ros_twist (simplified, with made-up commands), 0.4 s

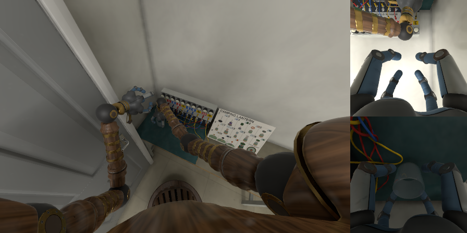R 758 12 54, 8 11 -99, -15 98 10, 98, tips 0 -59 179, 59 0 179, 0 59 179, -59 0 178. L 648 67 489, 71 -52 -48, 15 77 -62, 60, tips 0 40 179, 40 0 178, 0 -40 178, -40 0 179. Base. Head -10 54. Camera 109 -12 1014, 57 -11 -81, -18 -98 0

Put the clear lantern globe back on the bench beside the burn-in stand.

right_twist: {linear: {x: -0.002, y: 0.000, z: 0.042}, angular: {x: 0.00, y: 0.00, z: 0.00}}
right_gripper: {position: 0.102}
right_thumb: {thumb_x: 0.000, thumb_y: -0.004, thumb_z: 0.000}
right_index: {index_x: 0.004, index_y: 0.000, index_z: 0.000}
right_middle: {middle_x: 0.000, middle_y: 0.004, middle_z: 0.000}
right_ring: {ring_x: -0.003, ring_y: 0.000, ring_z: 0.000}
left_twist: {linear: {x: 0.000, y: 0.000, z: 0.000}, angular: {x: 0.00, y: 0.00, z: 0.00}}
left_gripper: {position: 0.060}
left_thumb: {thumb_x: 0.000, thumb_y: 0.000, thumb_z: 0.000}
left_index: {index_x: 0.000, index_y: 0.000, index_z: 0.000}
left_middle: {middle_x: 0.000, middle_y: 0.000, middle_z: 0.000}
left_ring: {ring_x: 0.000, ring_y: 0.000, ring_z: 0.000}
cmd_vel: {linear: {x: 0.000, y: 0.000}, angular: {z: 0.000}}
head: {pan: 0.00, tilt: 0.00}
